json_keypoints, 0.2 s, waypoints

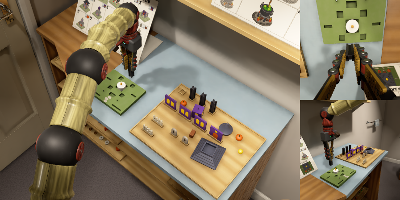R 835 48 113, 1 1 -100, 41 91 1, 17. Base. Camera -185 -347 1305, 58 18 -80, 29 -96 0
{"arm": {"points": [833.2, 47.2, 232.9, 827.0, 31.0, 112.7, 842.4, 65.0, 113.1]}, "base": [0.0, 0.0, 0.000]}

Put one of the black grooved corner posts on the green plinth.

{"arm": {"points": [830.9, 83.1, 227.0, 826.3, 69.6, 106.8, 839.6, 99.5, 107.3]}}
